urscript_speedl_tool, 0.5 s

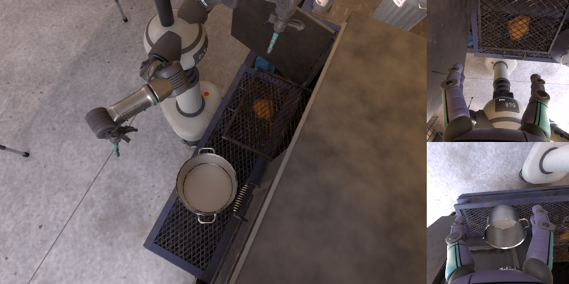R -289 752 217, 0 100 0, 45 0 89, 83, tips 0 -50 96, 8 49 97, -8 49 97. L 203 686 554, 0 100 0, -45 0 -89, 83, tips 0 50 96, 8 -49 97, -8 -49 97. Camera 1158, -1 96 27, 100 1 0

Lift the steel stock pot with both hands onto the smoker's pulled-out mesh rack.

speedl(in_tool([-0.001, 0.000, 0.038, 0.00, 0.00, 0.00]), a=5) # right
rq_move(0) # right
set_thumb([0.000, 0.000, 0.000]) # right
set_index([0.000, 0.000, 0.000]) # right
set_middle([0.000, 0.000, 0.000]) # right
speedl(in_tool([0.001, 0.000, 0.038, 0.00, 0.00, 0.00]), a=5) # left
rq_move(0) # left
set_thumb([0.000, 0.000, 0.000]) # left
set_index([0.000, 0.000, 0.000]) # left
set_middle([0.000, 0.000, 0.000]) # left
